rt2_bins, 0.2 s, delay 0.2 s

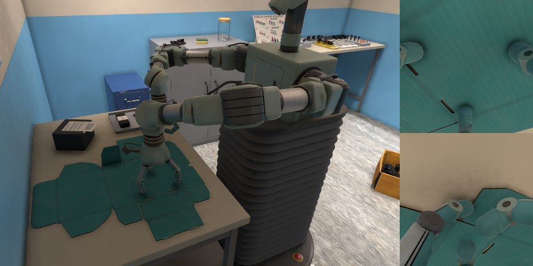R 437 -179 19, 0 14 -99, -1 99 14, 9, tips 0 0 147, 16 9 108, -16 9 109. L 540 70 17, 0 0 -100, 1 -100 0, 100, tips 0 57 147, 50 -29 146, -51 -31 146. Base. Camera 726 757 602, -38 -78 -50, -91 42 3

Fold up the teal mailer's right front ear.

0 128 129 135 128 128 128 238 128 128 128 128 128 128 128 128 128 128 128 128 128 128 128 74 128 128 128 128 128 128 128 128 128 128 128 128
